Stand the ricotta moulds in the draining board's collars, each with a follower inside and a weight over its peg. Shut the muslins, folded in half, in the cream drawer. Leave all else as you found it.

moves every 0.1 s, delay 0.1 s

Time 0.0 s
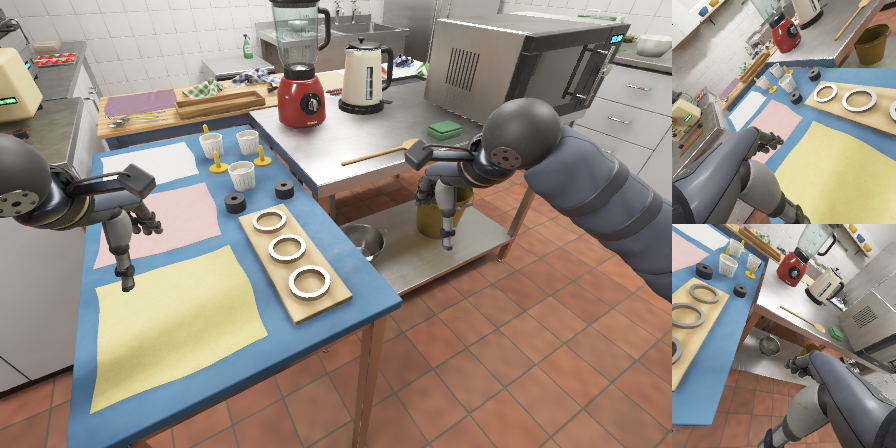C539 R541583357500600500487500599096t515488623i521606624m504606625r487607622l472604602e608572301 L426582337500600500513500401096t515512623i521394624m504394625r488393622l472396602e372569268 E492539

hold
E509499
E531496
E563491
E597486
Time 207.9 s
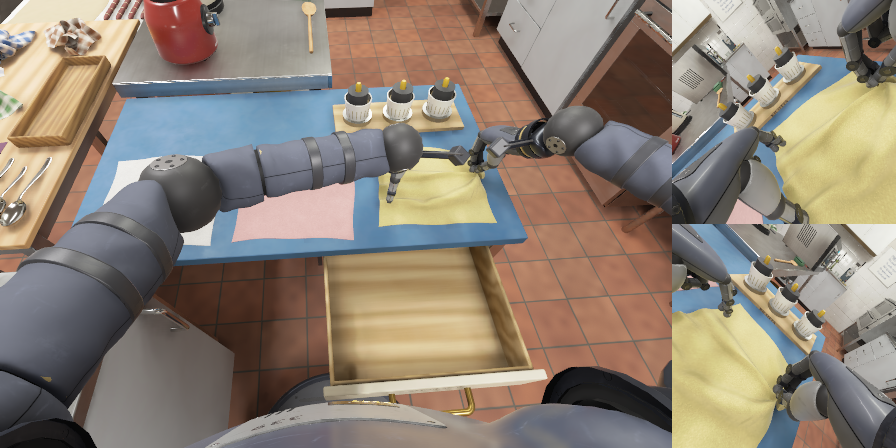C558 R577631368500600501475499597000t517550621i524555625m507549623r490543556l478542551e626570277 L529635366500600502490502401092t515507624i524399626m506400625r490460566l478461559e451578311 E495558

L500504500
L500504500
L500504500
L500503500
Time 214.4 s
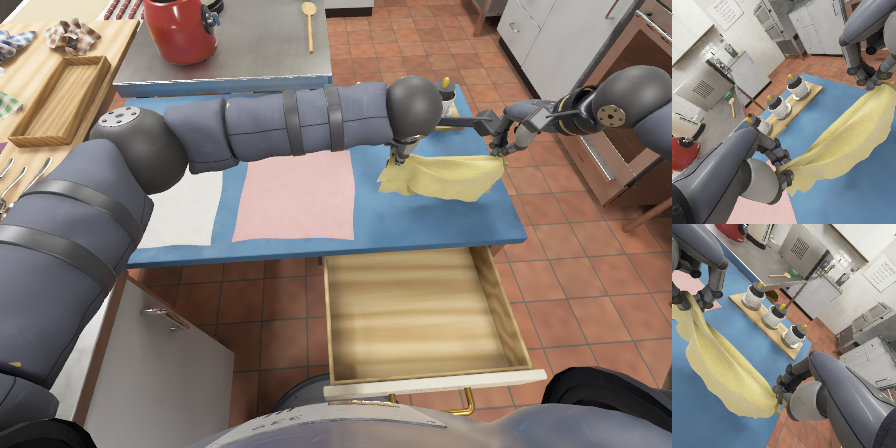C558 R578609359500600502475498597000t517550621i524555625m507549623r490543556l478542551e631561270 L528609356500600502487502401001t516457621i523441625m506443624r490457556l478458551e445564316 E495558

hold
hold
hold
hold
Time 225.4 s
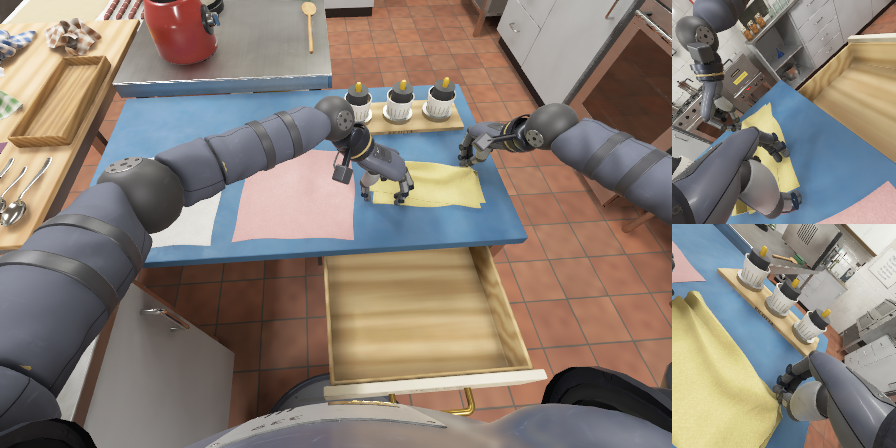C558 R576636378499600502475498597000t517550621i524555625m507549623r490543556l478542551e621575284 L525638355502600500400502505048t515485625i524422626m506422626r490460566l479461559e439579312 E495558

hold
Lt500495500i500506500m500505500
hold
Li500506500m500506500
Lt501494500i500507500m500506500
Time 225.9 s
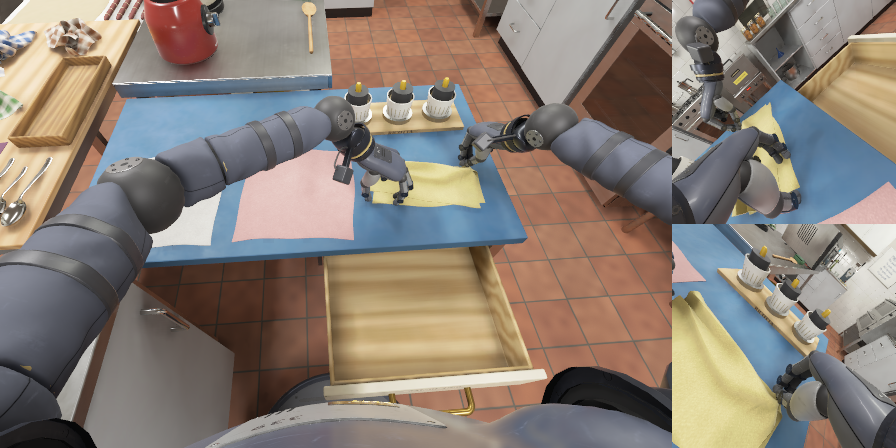C558 R576636378499600502475498597000t517550621i524555625m507549623r490543556l478542551e621575284 L525638355502600500400502505044t514484625i524426626m506425626r490460566l479461559e439579312 E495558

Li500507500m500506500
Lt500494499i500508499m500506499
L498504500t500494499i500509499m500507499
Lt500494500i500504499m500506500
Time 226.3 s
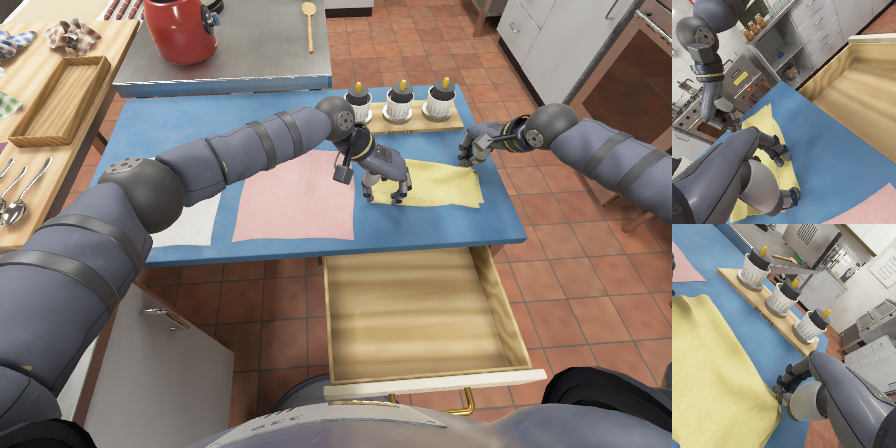C558 R576636378499600502475498597000t517550621i524555625m507549623r490543556l478542551e621575284 L525638355502600500400502505034t515480624i524430626m506431625r490460566l479461559e439579312 E495558

Lm500505500
Lt500496500m500505500
Lt500495500m500505500
Lt500495500m500505500
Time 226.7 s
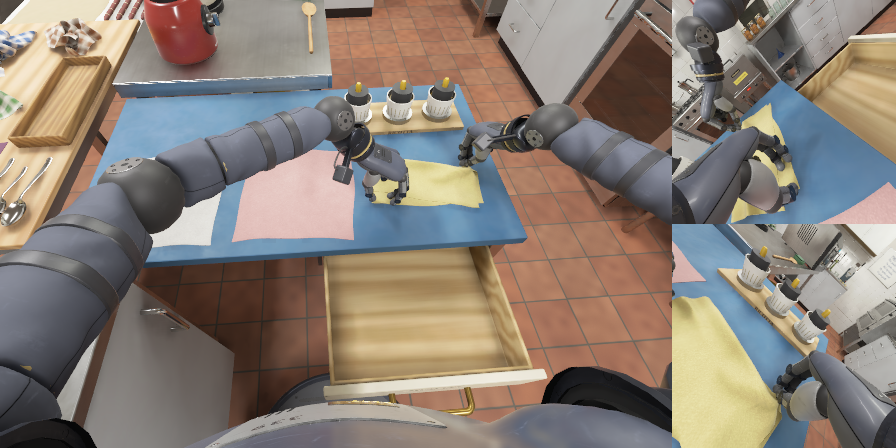C558 R576636378499600502475498597000t517550621i524555625m507549623r490543556l478542551e621575284 L525638355502600500400502505024t515475624i524432626m506439625r490460566l479461559e439579312 E495558

Lt500495500m500505500
Lt500494500m500506500
Lt500493499m500506499
Lt500493499m500501499
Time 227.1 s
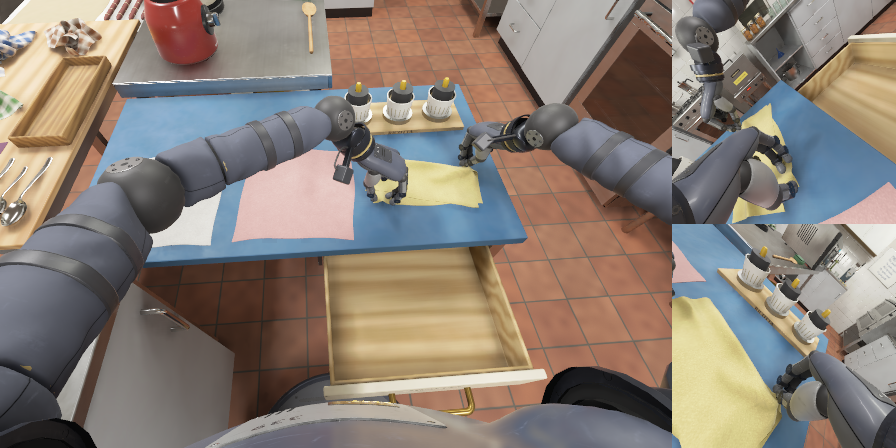C558 R576636378499600502475498597000t517550621i524555625m507549623r490543556l478542551e621575284 L525638355502600500400502505017t515470625i524433625m507443626r490460566l479461559e439579312 E495558

Lt500494500
hold
Lt500495500
Lt500494500
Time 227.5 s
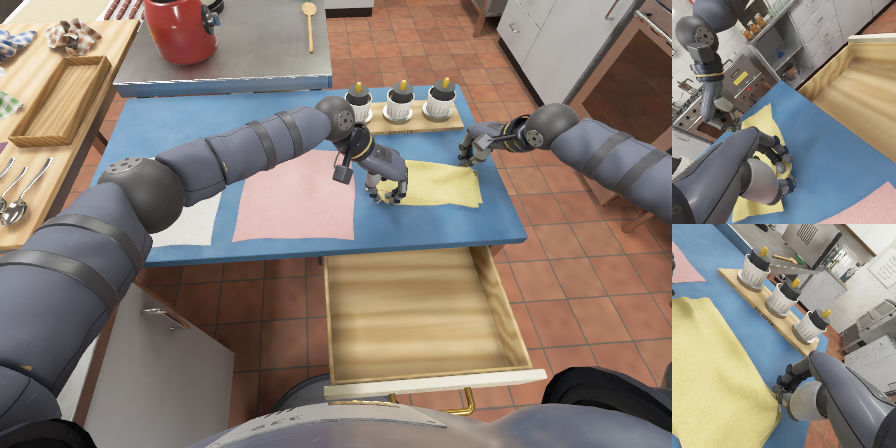C558 R576636378500600502475498597000t517550621i524555625m507549623r490543556l478542551e621575285 L525638356502600500400502505013t515466625i524433625m507442626r490460566l479461559e439579312 E495558

Lt500494500
Lt500492499
Lt500490499
Lt500490499
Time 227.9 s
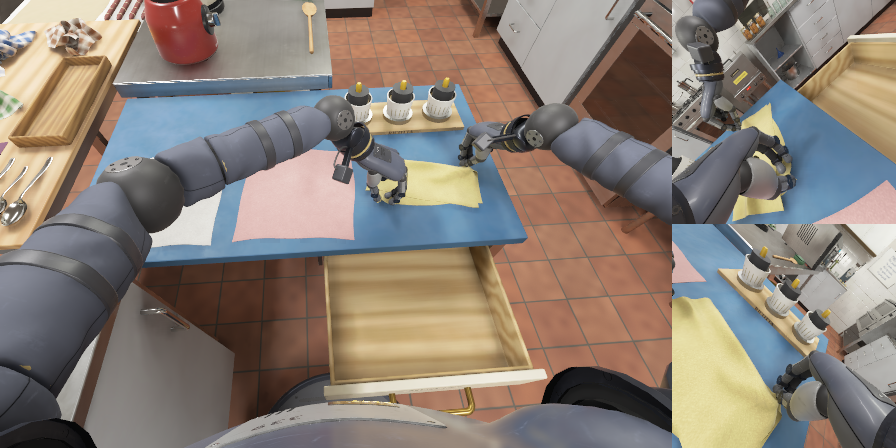C558 R576636378500600502475498597000t517550621i524555625m507549623r490543556l478542551e621575285 L525638356501600500400501505011t515464626i524433625m507442625r490460566l479461559e439579312 E495558

Lt500490498
Lt501488496i499504500m500504499
Lt502473490i499512497m499512495r500500497l500500498
Lt504464483i498517495m498517492
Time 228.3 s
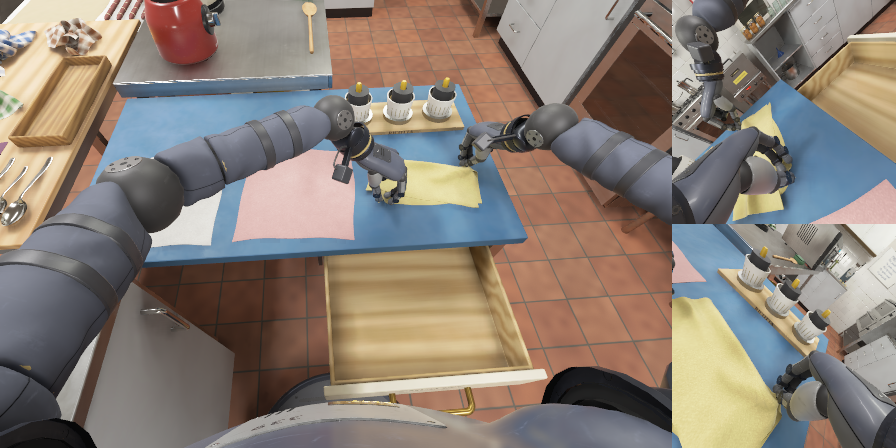C558 R576636378500600502475498597000t517550621i524555625m507549623r490543556l478542551e621575284 L525638356501600500400501505003t515457625i523435625m507443625r490460566l479461559e439578312 E495558

Lt504464481i498515494m498518491r500500497l500500497
Lr500500497
Lt503475485m501510494r500500497l501499498
Lr500500497l501499498
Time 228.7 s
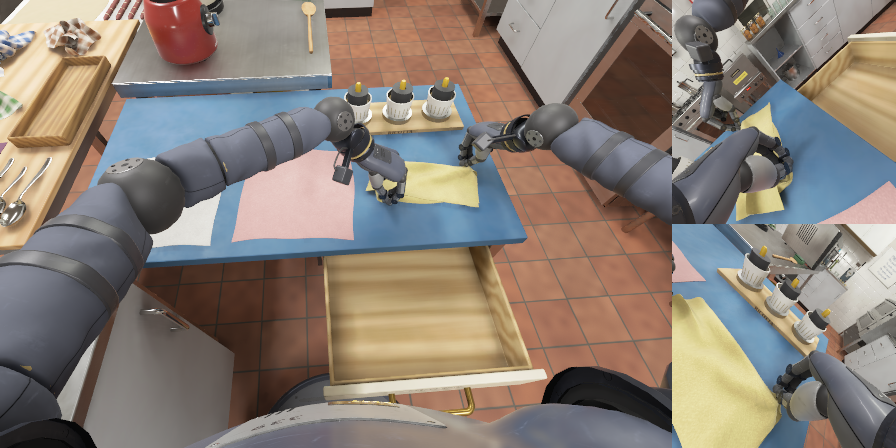C558 R576636378499600502475498597000t517550621i524555625m507549623r490543556l478542551e621575284 L525638355502600500400502505000t519446622i524439624m507452622r490460562l479460556e439579311 E495558

Li497514495m498507496r500500497l500499498
Ll500500498
Lr500499497l500500498
Ll500499498
L499500500
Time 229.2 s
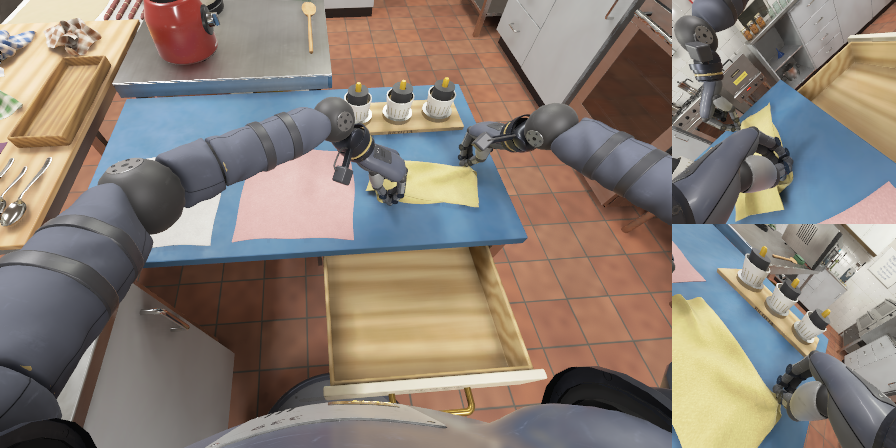C558 R576636378499600502475498597000t517550621i524555625m507549623r490543556l478542551e621575284 L525638355502600500400502505000t518446622i524439624m506453621r491460558l479460553e439579312 E495558

L499496500r499499499l500499499
L499492500t501475485
L499490500r499498499
L500489500
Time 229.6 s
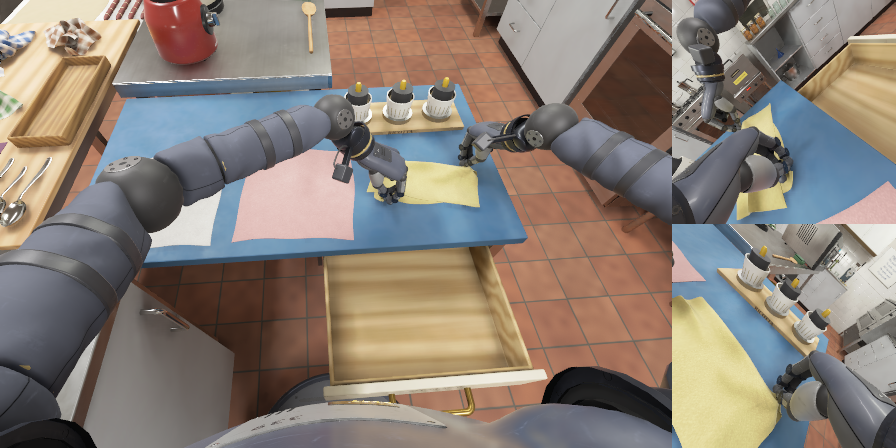C558 R576636378499600502475498597000t517550621i524555625m507549623r490543556l478542551e621575284 L525637355501600500400501505000t517444621i524439625m506457619r490458556l478458551e438578312 E495558

L500489500
L500490500
L500490500
L500490500
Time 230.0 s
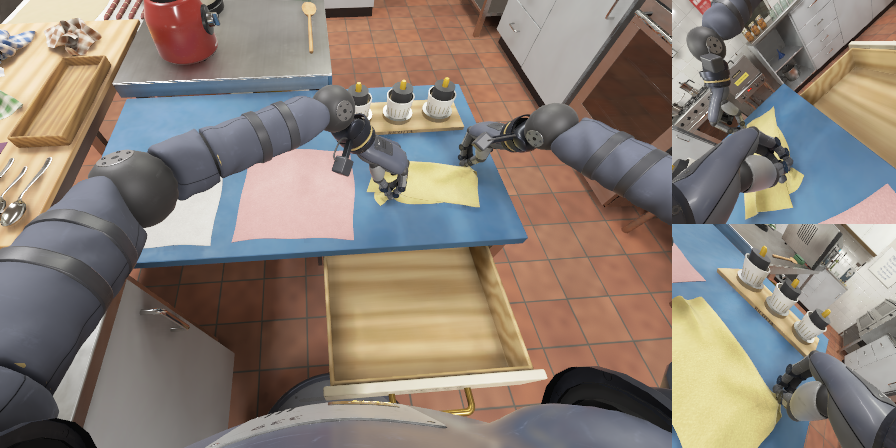C558 R576636378499600502475498597000t517550621i524555625m507549623r490543556l478542551e621575284 L525633355501600500400501505000t517444621i524438625m506457619r490457556l478458551e437576312 E495558

L500491500t503480486
L500493500t502486490i498511496m500500501r500499498l500499498
Lt500495495i499506498m499497503
Lt499503500i500502500m499493505r500499498l500499498
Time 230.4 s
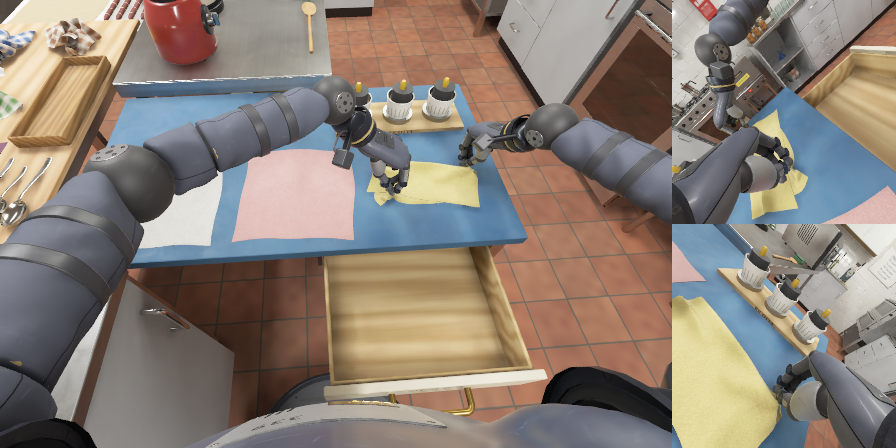C558 R576636378499600502475498597000t517550621i524555625m507549623r490543556l478542551e621575284 L525629355501600500400501505000t517444620i524439625m506457619r490457555l478458551e437574313 E495558

Lt498509502i500498501m499490506r500499499
Lr500501502l501501502
Lt498508502i500497501m499494503r500501501l501502502
Lt497517505i499487503m499503494r500501502l500501501
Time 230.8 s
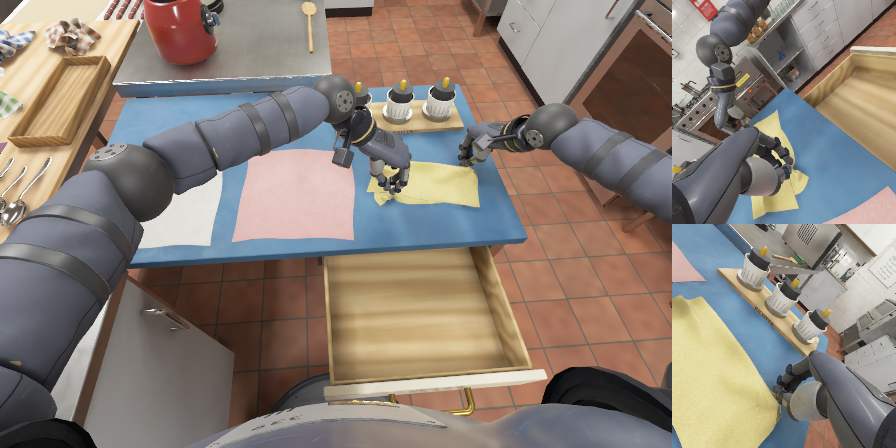C558 R576636378499600502475498597000t517550621i524555625m507549623r490543556l478542551e621575284 L525629355501600500400501505000t517450621i524437625m505451624r490456554l478457549e437574313 E495558

Lt497531506i498474503m499511476r500501502l500501501
Lt496547503i496466499m501509460r500502506l501502503
Lt500542498i493472495m500502464r500502508l501503505
Lt501531495r500501507l500500506
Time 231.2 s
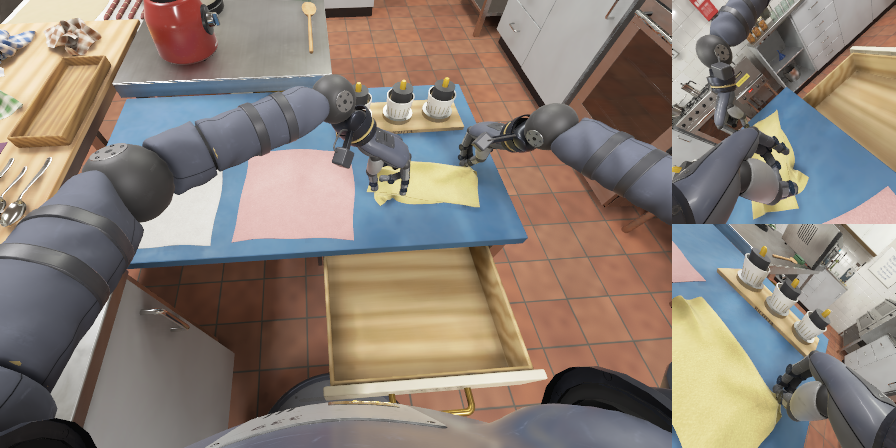C558 R576636378499600502475498597000t517550621i524555625m507549623r490543556l478542551e621575284 L525629355501600500400501505031t513482628i522410628m504461598r490459558l478459552e437574313 E495558

Li496493497l500500505
Lt501507498i498498499m501499496r500500502
Lm501498496l501501502
Lr500500501
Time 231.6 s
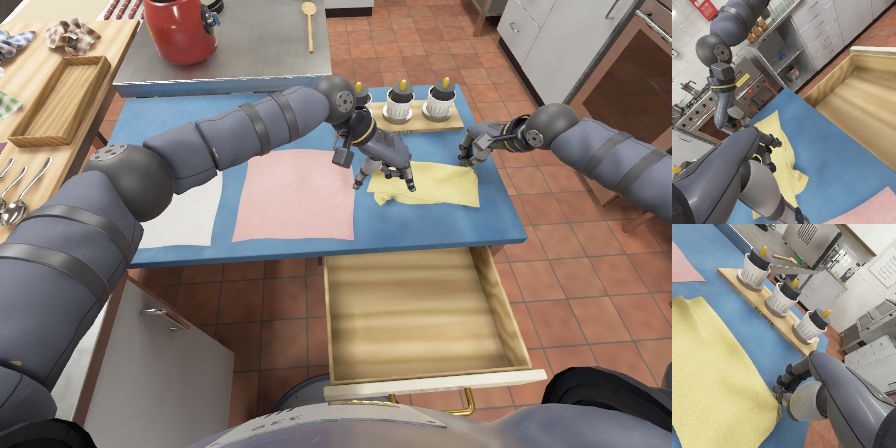C558 R576636378499600502475498597000t517550621i524555625m507549623r490543556l478542551e621575284 L525629355501600500400501505070t514512623i516397625m505458577r490460565l478461558e437574313 E495558

hold
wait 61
L501501500500499500500t500492502i500503501
L502502500t500483502i500512501
L503503500t500484501i500512501
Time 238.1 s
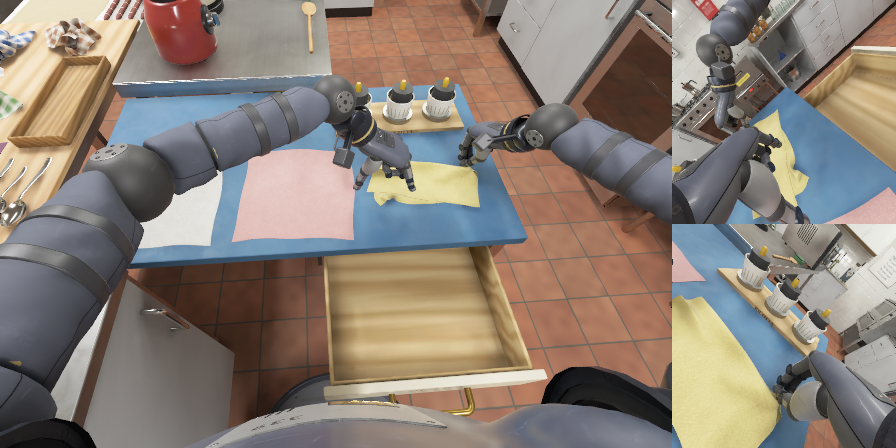C558 R576636378499600502475498597000t517550621i524555625m507549623r490543556l478542551e621575284 L525629355501600500400501504066t515508624i515398625m506456574r490460566l479461559e437574313 E495558

L504503500500499500500t500489500i500511500
L504504501t500490500i500510500
L504505501500499500500t500487500i500511500
L504506500500499500500i500510500
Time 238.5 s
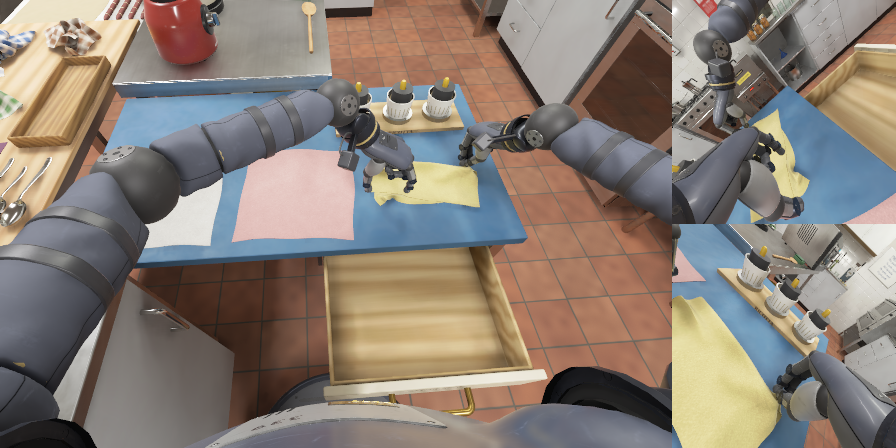C558 R576636378499600502475498597000t517550621i524555625m507549623r490543556l478542551e621575284 L527631356501600500400501503040t515491625i515415626m506456574r490460566l479461559e439575313 E495558

L504506500500499500500t500498500i500502500
L503506500500499500500t501487498i501513498m500500498r500500498l500499499e503499500
L502506500t500502500i500502500m501500500r499500500l500499500
L501505500t501488498i501515498m500500499r500500499l500500499
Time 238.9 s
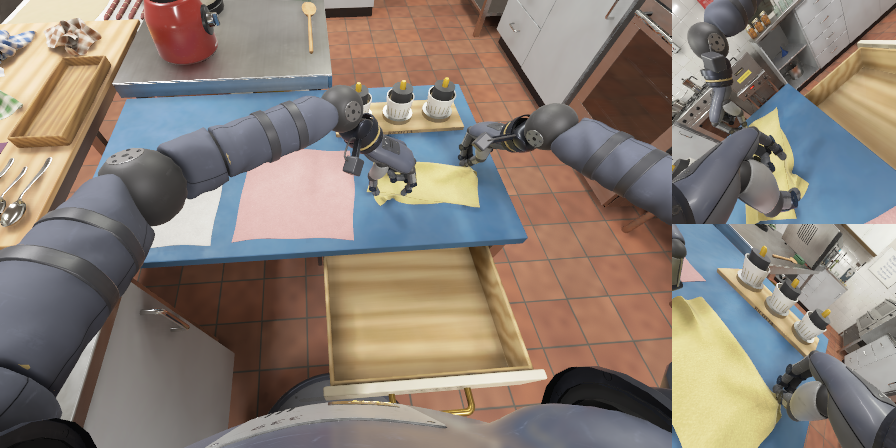C558 R576636378499600502475498597000t517550621i524555625m507549623r490543556l478542551e621575284 L528634356501600500400501501022t515478624i516427625m506456573r490460565l479461559e441576313 E495558

L501506500t500503500i499497500m500500501r500500501l500500501
L500505500
L500505500i499493501l500500501
L499504500
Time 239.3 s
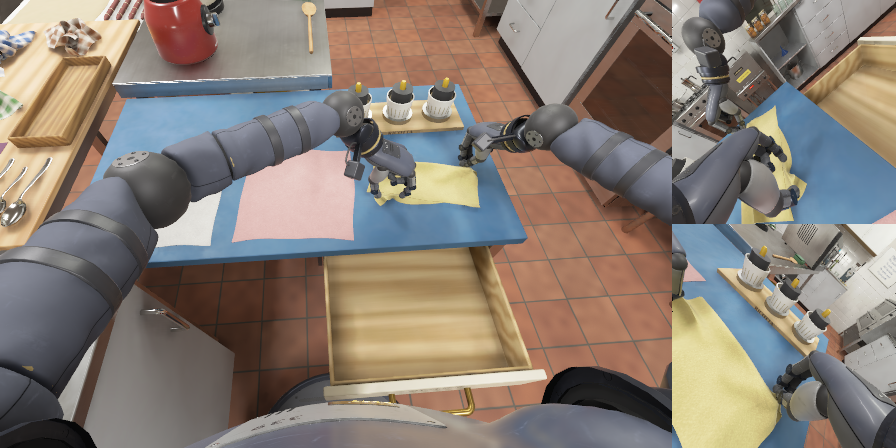C558 R576636378499600502475498597000t517550621i524555625m507549623r490543556l478542551e621575284 L528636356501600500400501502024t515480624i515426625m506456574r490460566l479461559e441577312 E495558

L500504500
L500504500
L500503500
L500502500
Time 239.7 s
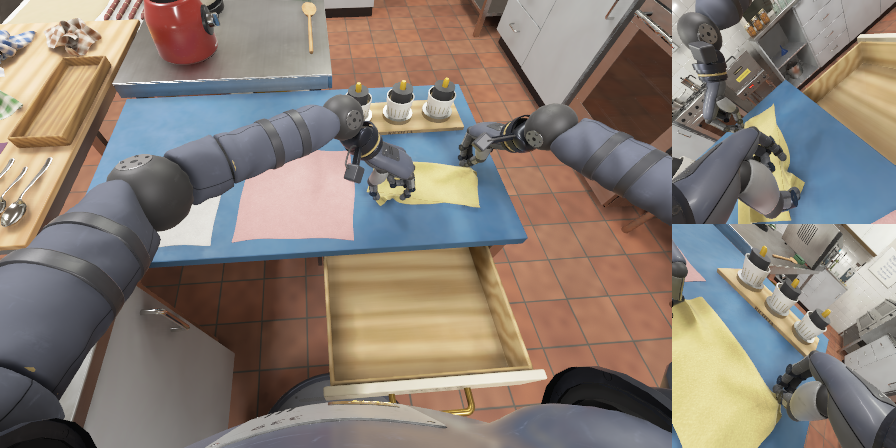C558 R576636378499600502475498597000t517550621i524555625m507549623r490543556l478542551e621575284 L528638356501600500400501502026t515481624i515424626m506456574r490460566l478461560e442578312 E495558

L500502500
L500502500
L500502500
hold
Lt500501501
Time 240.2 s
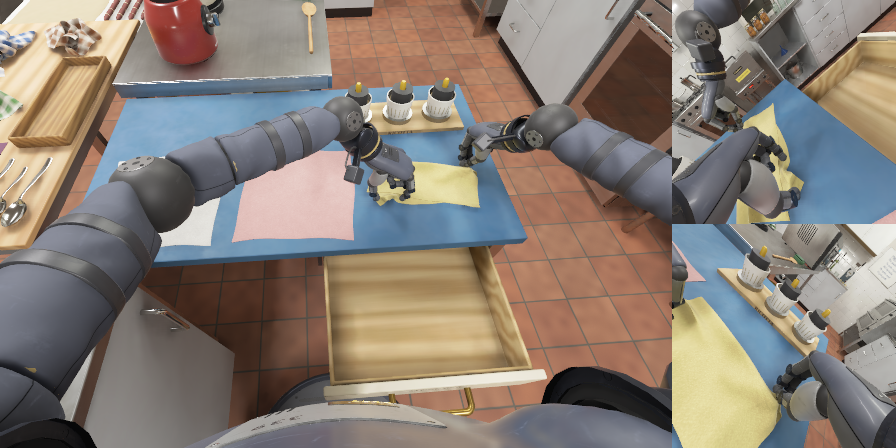C558 R576636378499600502475498597000t517550621i524555625m507549623r490543556l478542551e621575284 L529638356501600500400501502026t515481624i515425626m506456574r490460566l478461560e442578312 E495558

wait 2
Lt500495500i500506500
hold
Lt500494500i500506500
Li500506500
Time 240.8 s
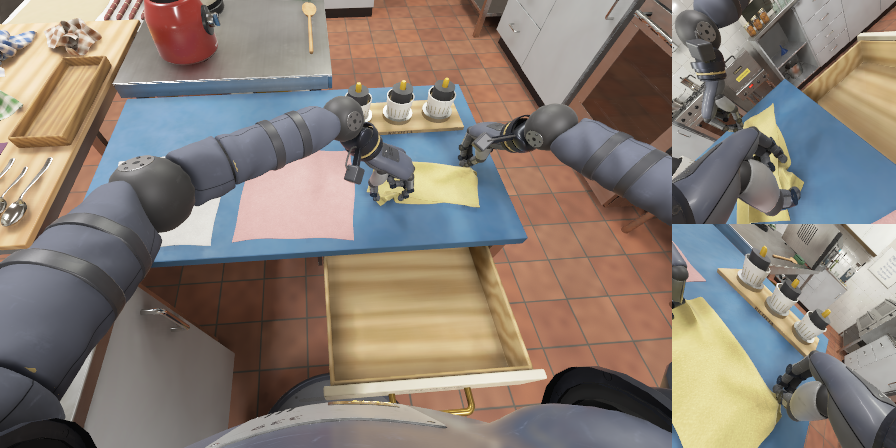C558 R576636378499600502475498597000t517550621i524555625m507549623r490543556l478542551e621575284 L529638356501600500400501502023t515480625i515428626m506456574r490460566l478461560e442578312 E495558

Lt500494500i500507500
Lt500498499i500507499
Li501507499
Li501507499
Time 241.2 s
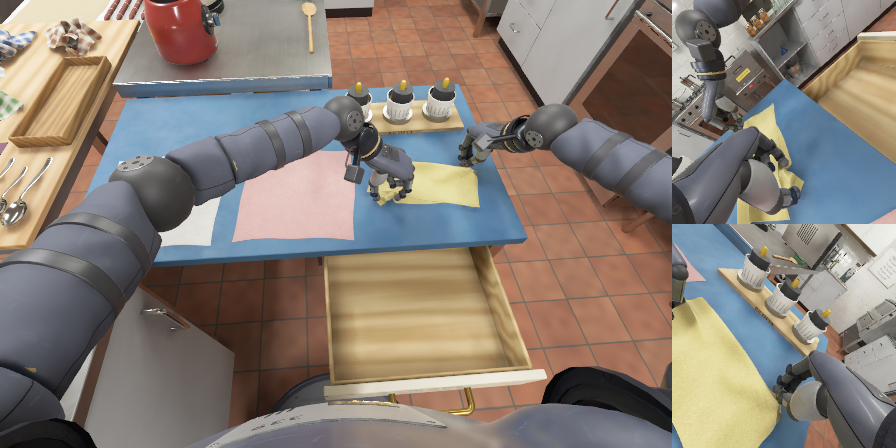C558 R576636378499600502475498597000t517550621i524555625m507549623r490543556l478542551e621575284 L528638356501600500400501501019t515480625i515435626m506456574r490460566l478461560e442578312 E495558

Li500505500
Lt500499500i500505500
Li501505500
Li501506500
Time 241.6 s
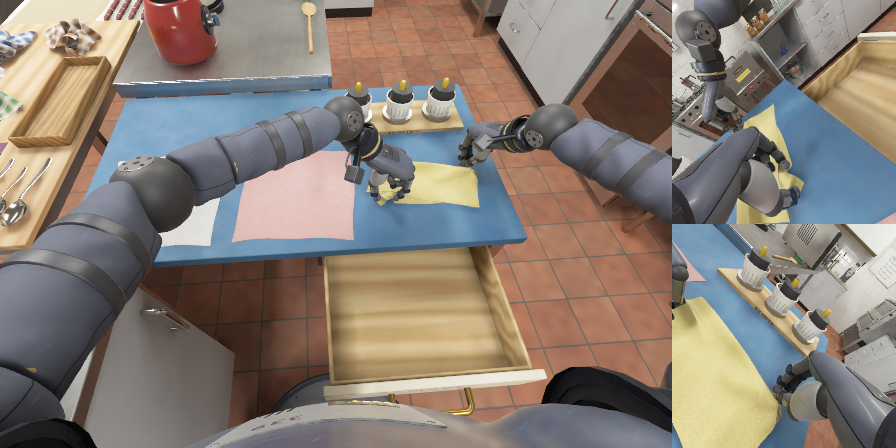C558 R576636378499600502475498597000t517550621i524555625m507549623r490543556l478542551e621575284 L529638356502600500400502502017t515480624i516440626m506456574r490460566l478461560e442578312 E495558

Li501507500
Li501508499
Li501510498
Lt500497500i501506498
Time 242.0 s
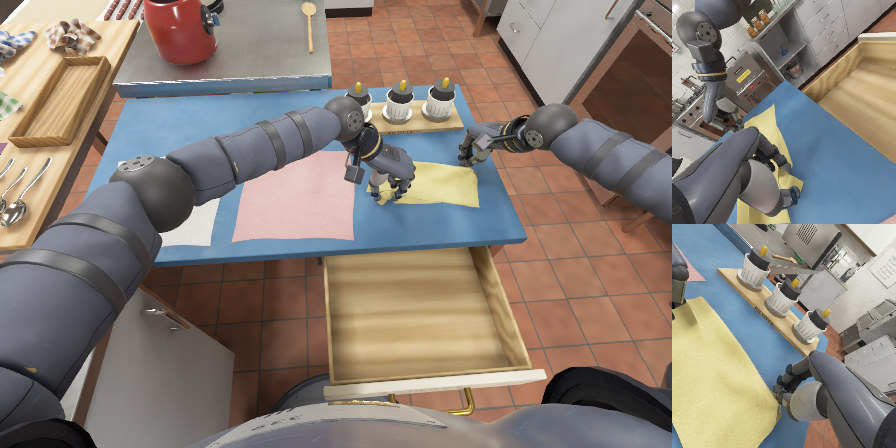C558 R576636378499600502475498597000t517550621i524555625m507549623r490543556l478542551e621575284 L529638356502600500400502502015t515480624i516443627m506456574r490460566l478461560e442578312 E495558

Lt500487498i502515495m500500499r500500499l501500499
Lt502476494i504523490m500500497r500500497l501500497
Lt503467490i505525486
Lm500500497r500500497l501500497
